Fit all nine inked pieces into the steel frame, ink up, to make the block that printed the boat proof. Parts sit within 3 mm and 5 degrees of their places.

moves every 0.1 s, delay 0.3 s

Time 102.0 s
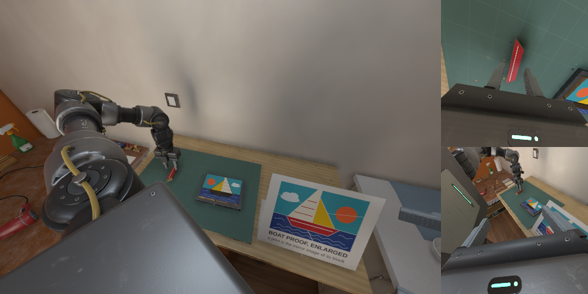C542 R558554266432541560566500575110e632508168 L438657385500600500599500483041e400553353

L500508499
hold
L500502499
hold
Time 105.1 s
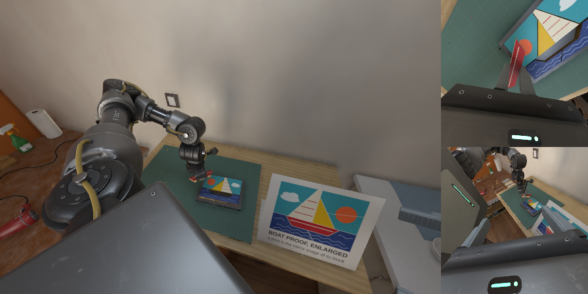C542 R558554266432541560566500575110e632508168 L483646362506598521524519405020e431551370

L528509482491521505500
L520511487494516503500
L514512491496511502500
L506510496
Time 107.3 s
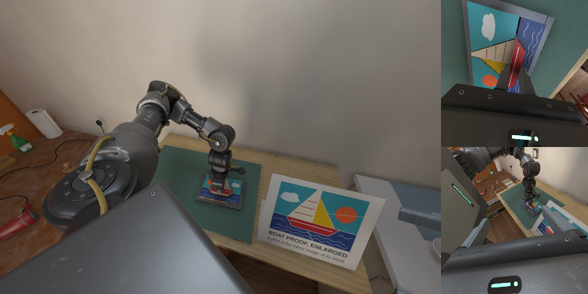C542 R558555266432541560566500575110e632508168 L501655351500600500476500403020e453556374

L500500500
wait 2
L500502500
L500504500
L500507500
L500507500
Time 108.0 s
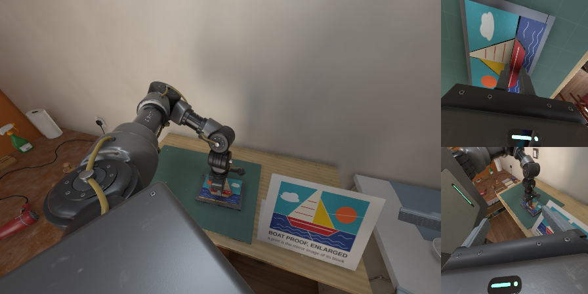C542 R558555266432541560566500575110e632508168 L501656351500600500476500403020e453557374

L500506500
L500504500
hold
L500501500
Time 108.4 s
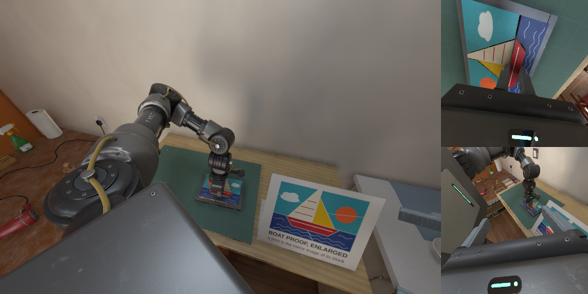C542 R558555266432541560566500575110e632508168 L501658351500600500476500403020e453558373

hold
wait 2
L500500499500500500510
hold
hold
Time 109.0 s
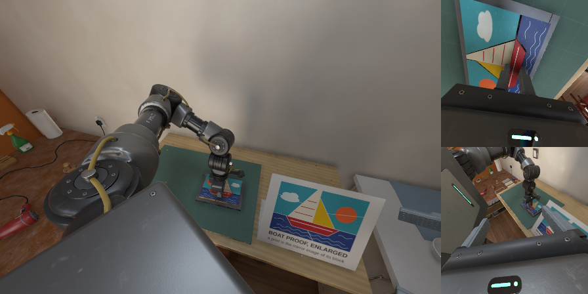C542 R558555266432541560566500575110e632508168 L501659351500600500476500403020e453559373

hold
L500496500
L500489500
L497480503502500500500
L492473508506500499500
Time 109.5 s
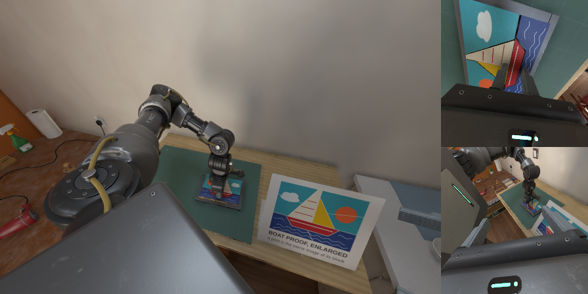C542 R558555266432541560566500575110e632508168 L501659350500600500476500403030e453558373

L483467516511500497530e475478499
L472465524515500495500
L463466531515500496500
L456470534513500498500
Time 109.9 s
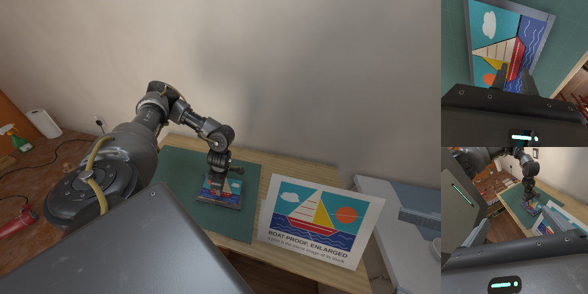C542 R558555266431541560566500575110e632508168 L499651352501600505476505403030e449553373

L456475533509500501500
L459481530507500502500
L467489525506500502500
L477497518505499501500
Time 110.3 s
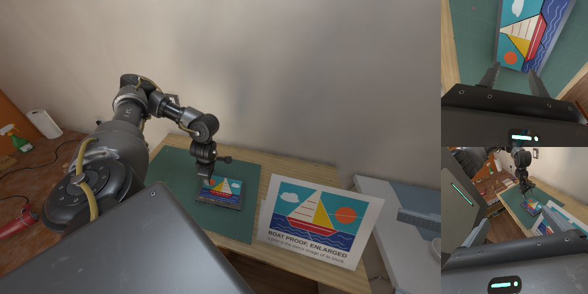C542 R558555266431541560566500575110e633508169 L485639364506597522477523405060e427548368

L486502511
L494502505502500500500
hold
hold
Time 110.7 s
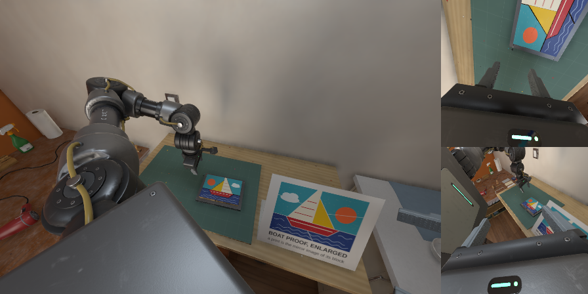C542 R558555266432541560566500575110e633508169 L474636373504596529477529407060e415549363

hold
hold
hold
hold
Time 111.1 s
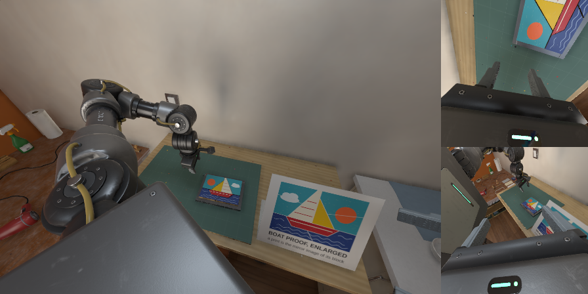C542 R558555266432541560566500575110e633508168 L473636373505595530477530408060e414549363

hold
hold
hold
hold
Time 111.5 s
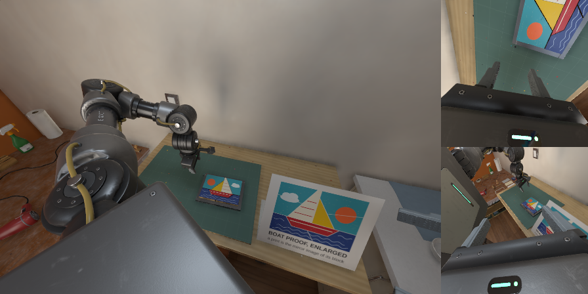C542 R558555266432541560566500575110e633508168 L473636373505595530477530408060e414549363

hold
hold
hold
hold
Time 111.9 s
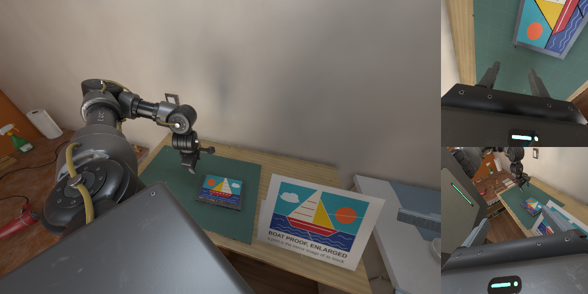C542 R558555266432541560566500575110e633508168 L473636373505595530477530408060e414549363

done
